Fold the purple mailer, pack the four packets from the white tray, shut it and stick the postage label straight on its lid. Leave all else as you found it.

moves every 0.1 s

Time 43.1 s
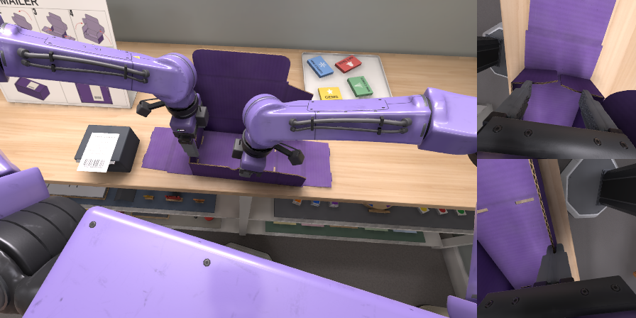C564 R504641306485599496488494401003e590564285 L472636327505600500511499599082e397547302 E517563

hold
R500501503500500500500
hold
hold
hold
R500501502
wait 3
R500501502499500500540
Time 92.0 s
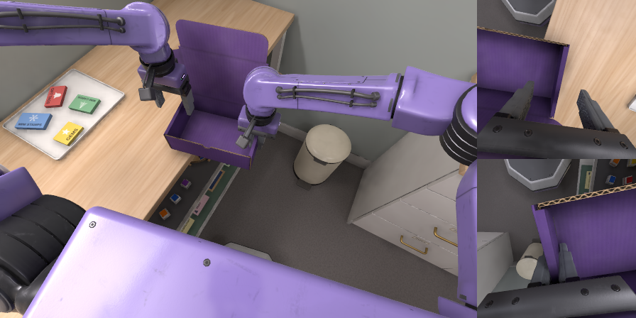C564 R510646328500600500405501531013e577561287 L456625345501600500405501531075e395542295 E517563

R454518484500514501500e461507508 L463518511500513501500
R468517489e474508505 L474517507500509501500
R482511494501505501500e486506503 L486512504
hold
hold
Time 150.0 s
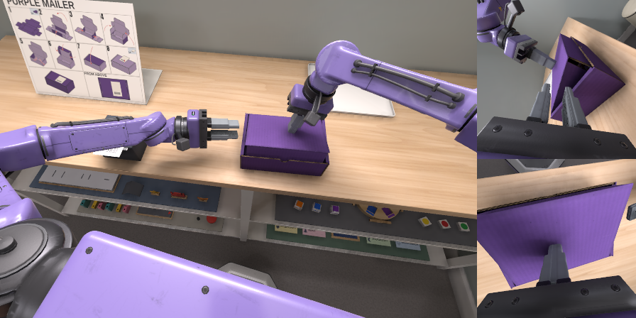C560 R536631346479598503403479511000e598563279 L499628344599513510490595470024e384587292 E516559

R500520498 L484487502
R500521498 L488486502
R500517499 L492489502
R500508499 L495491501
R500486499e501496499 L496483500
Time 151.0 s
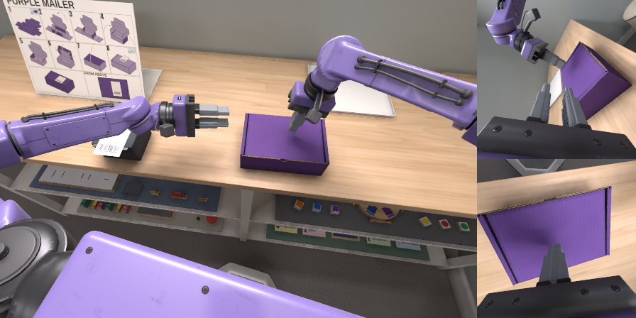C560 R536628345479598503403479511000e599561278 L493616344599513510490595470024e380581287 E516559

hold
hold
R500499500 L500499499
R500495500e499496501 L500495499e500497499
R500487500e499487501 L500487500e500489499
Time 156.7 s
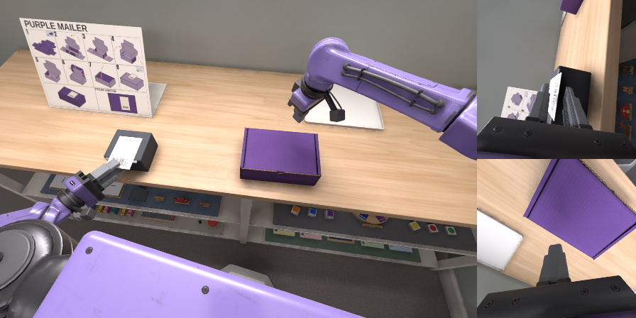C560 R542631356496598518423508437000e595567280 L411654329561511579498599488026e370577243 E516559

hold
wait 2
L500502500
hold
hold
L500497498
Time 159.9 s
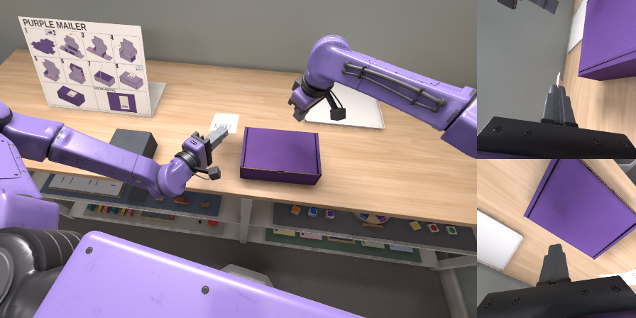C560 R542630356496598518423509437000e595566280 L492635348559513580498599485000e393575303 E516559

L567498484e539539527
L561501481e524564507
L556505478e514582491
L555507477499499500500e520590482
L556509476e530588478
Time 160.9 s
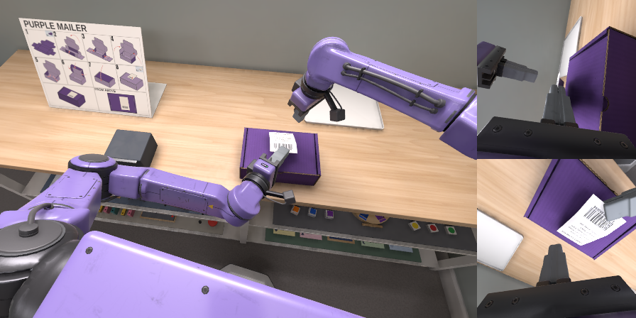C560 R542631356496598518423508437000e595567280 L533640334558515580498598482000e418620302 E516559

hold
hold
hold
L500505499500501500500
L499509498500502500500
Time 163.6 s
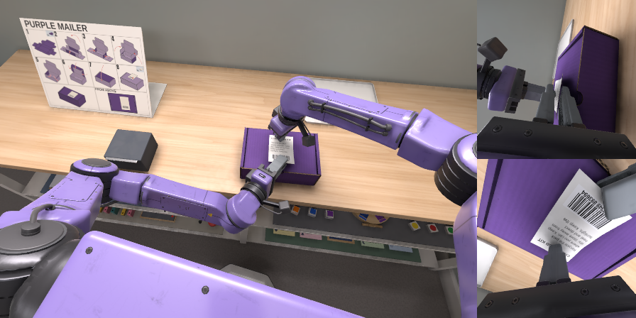C560 R533653355496598518422509438000e588577285 L533649332560515578498598483014e418622301 E516559

L498498481
L498498478
L498499477
R500504500 L495498478
R500497499 L484498485
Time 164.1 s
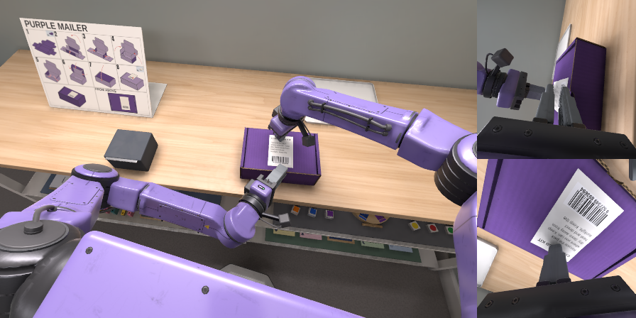C560 R533653356496598519422509438000e588577285 L532648323560515578498598483014e418624299 E516559

R500490498 L470497492
R499486493 L459497498
R498485487e511491495 L453496500e455477490
R497489480e513492494 L451495500e454474488
R497494477e514494494 L451496501e454471486
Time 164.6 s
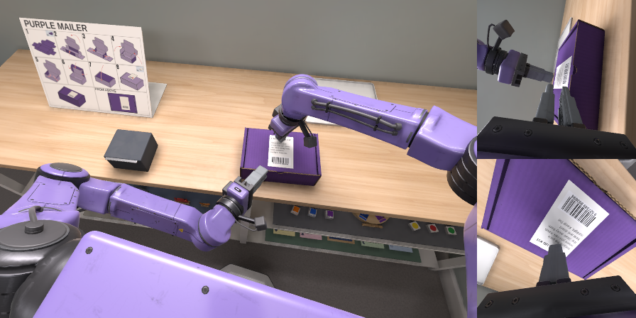C560 R532649351496598519422509438000e591574283 L516646321560515578498598482014e405618295 E516559

R498501479 L452496501e456468485
R498507482 L454496502e460467485
R499512488 L466497502e471476487
R499513493 L480498501
R500513497
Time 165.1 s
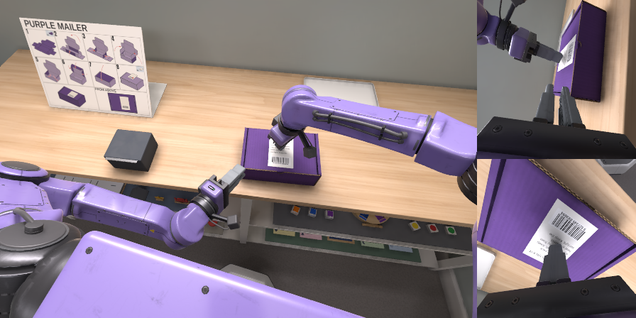C560 R532652346496598518422509438000e594574282 L502645321560515578498598482014e391607290 E516559

R500513499
hold
R500504500
R500495499
R500486496
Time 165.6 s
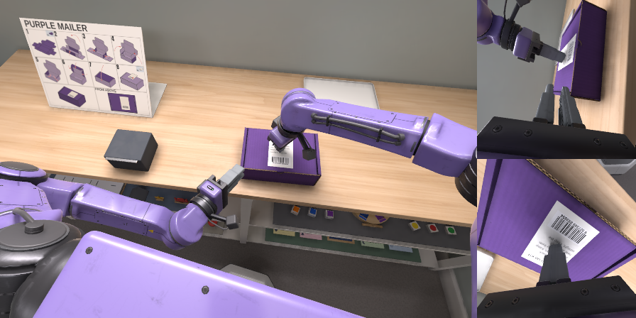C560 R532654345496598518422509438000e593575282 L501645321560515578498598482014e391607290 E516559

R499483488
R498485479e512489493
R497495473e512493493
R497504474e509499495
R498510482e507503496
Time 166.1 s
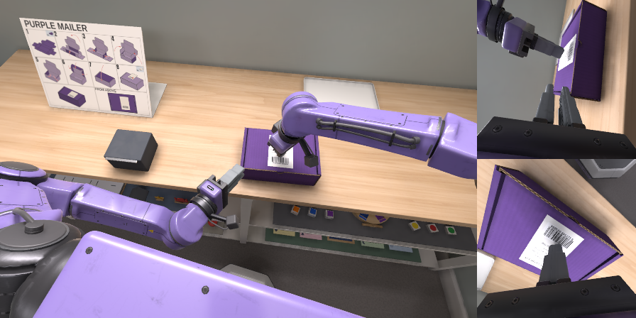C560 R531650338496598519422509438000e597571280 L501645322560515578498598483014e391607290 E516559

R499513490
R500514496
R500513499
R500510500
R500504500
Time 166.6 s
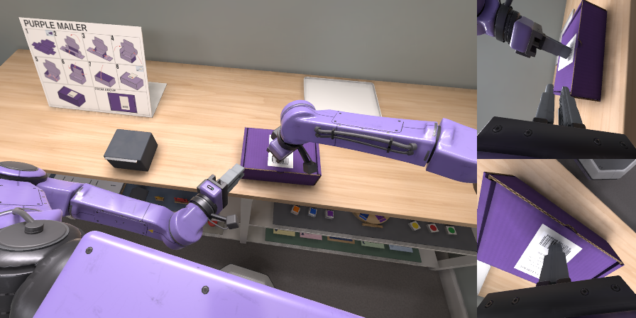C560 R531654337496598519422509438000e597573280 L501645322560515578498598483014e390607290 E516559

R500492500
R500481500
R500479500
hold
hold
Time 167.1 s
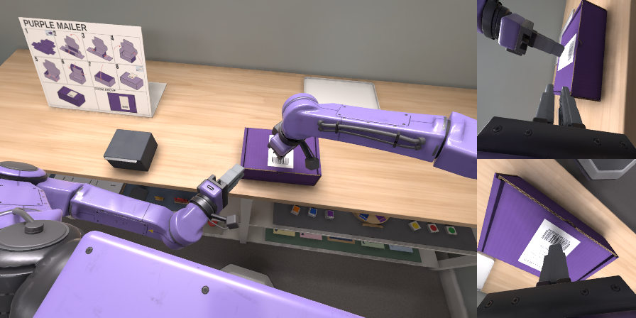C560 R531649336496598518422509438000e598569280 L501645321560515578498598482014e390607290 E516559

R500497499
R500499500
hold
R502498499500500500540 L500500500500500500540
R513489492500500500540e515495490 L500500499500500500540
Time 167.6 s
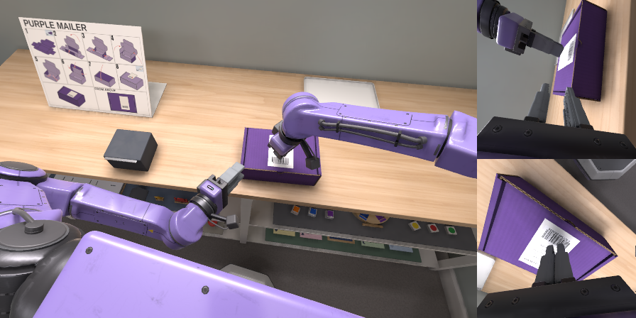C560 R531648336496598518422509438021e598569279 L501645321560515578498598482043e390607290 E516559

R527478485500500500540e528490480 L500500500500500500540
R539469479500500500540e537485471 L500500500500500500540
R545465475500500500540e541483464 L501500499500500500540
R546464474500500500520e540483460
R546463474e538484457
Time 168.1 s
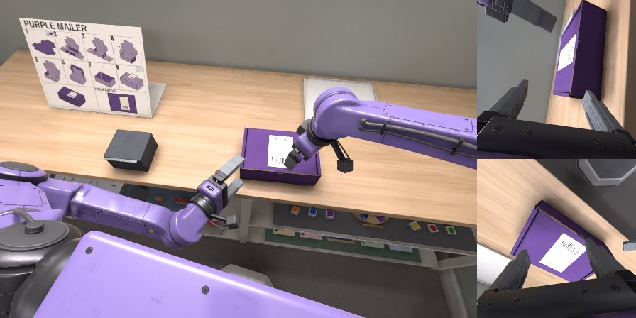C560 R543638329496598519422509438094e610564269 L501645321560515578498598482094e390607290 E516559

R546463474e535486455 L499500500
R544465475e532489455
R533474481
hold
R508493495 L500500500
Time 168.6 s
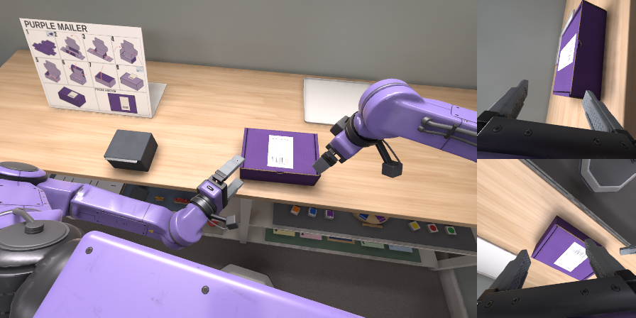C560 R558627321496598519422509438094e621560255 L501645322560515578498598482094e390607290 E516559

hold
hold
hold
L487499498500505500500
L474499496500510500500
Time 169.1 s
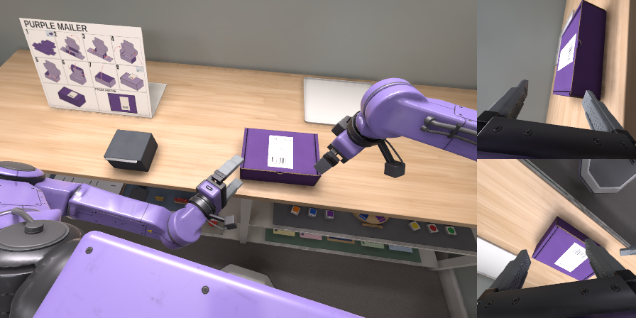C560 R559626320496598518422509438094e622560254 L501645321561515578498598482094e390606289 E516559

R500500500 L462500495501514500500
L457500494500516500500
L455500494500517500500
L458501494500516500500
L469501495500512501500
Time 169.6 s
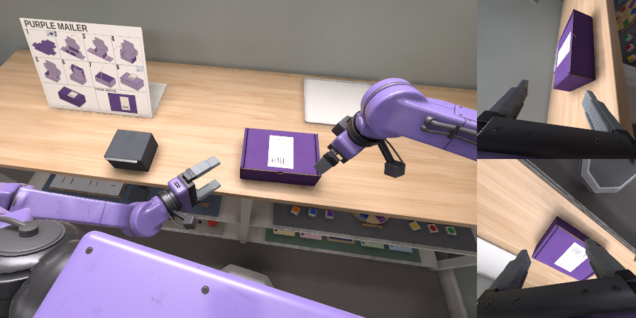C560 R559626321496598518422509438094e622560254 L486645319575514565495599484094e377588278 E516559

L482502497
hold
hold
hold
hold
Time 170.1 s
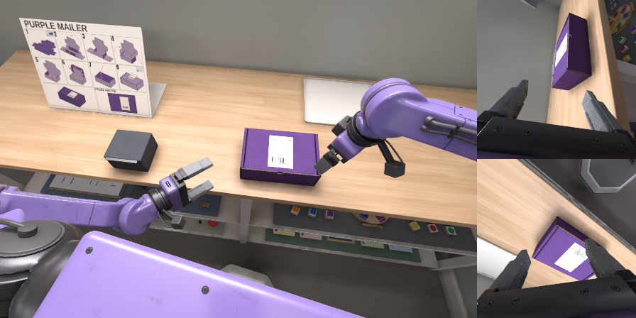C560 R559626321496598518422509438094e622560254 L481645319579515560493598484094e374583274 E516559

hold
hold
hold
hold
hold
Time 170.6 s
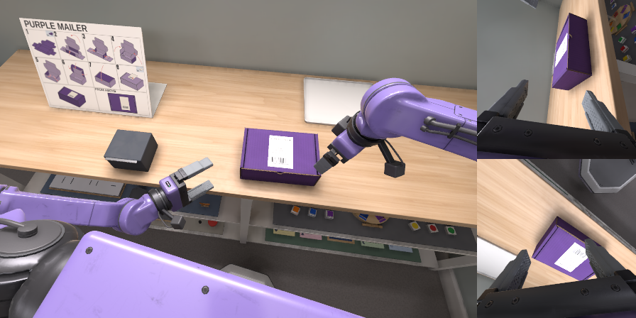C560 R559626321496598518422509438094e622560254 L481645319579515560493598484094e374583274 E516559

done
